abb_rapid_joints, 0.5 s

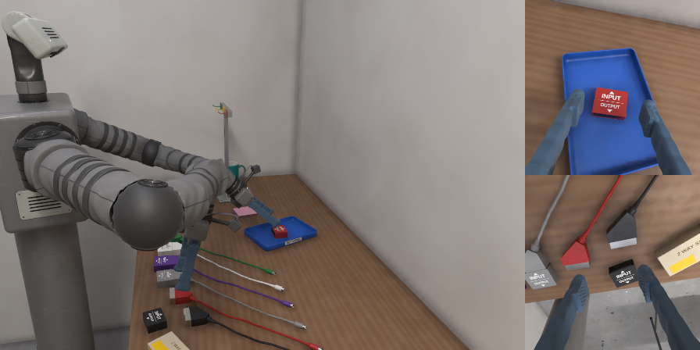R joints 95 75 -108 136 -115 102 41, 285 -300 115, -25 6 -97, -23 -97 0, 66. L joints 61 17 -79 90 44 -80 87, 676 -25 75, 71 -17 -68, -23 -97 0, 74. Camera 67 -1129 663, 43 84 -33, 89 -45 2
T_ROB_R: MoveAbsJ [95.3,74.8,-108.0,135.9,-115.5,101.8,41.2], vmax, fine, tool0;
T_ROB_R: g_MoveTo 66.4;
T_ROB_L: MoveAbsJ [61.3,17.4,-78.9,90.4,43.9,-79.5,87.1], vmax, fine, tool0;
T_ROB_L: g_MoveTo 73.7;

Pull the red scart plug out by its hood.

T_ROB_R: MoveAbsJ [95.3,74.7,-108.0,135.9,-115.5,101.8,41.2], vmax, fine, tool0;
T_ROB_L: MoveAbsJ [64.3,19.4,-76.3,98.2,51.2,-88.9,90.1], vmax, fine, tool0;
